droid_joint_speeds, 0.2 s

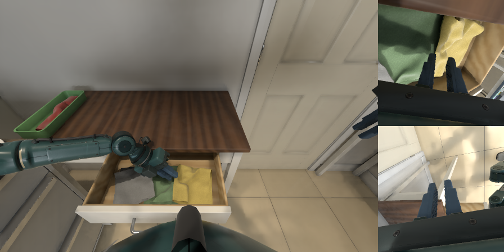R joints 130 91 -106 119 -86 98 -61, 368 -414 1039, 26 0 -97, -97 1 -26, 13. L joints 70 47 -97 108 96 -43 50, 392 62 793, -4 -61 -79, -1 -79 61, 19. Torso joints 346. Base. Head 0 42. Camera 113 0 1281, 74 0 -67, 0 -100 0

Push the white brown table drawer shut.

[0.00, 0.01, 0.00, 0.00, 0.00, 0.00, 0.00, 0.88, 0.27, 0.08, -0.02, 0.26, -0.26, -0.22, 0.29, 0.83, 0.000, 0.000, 0.000, 0.00, 0.00, 0.00]
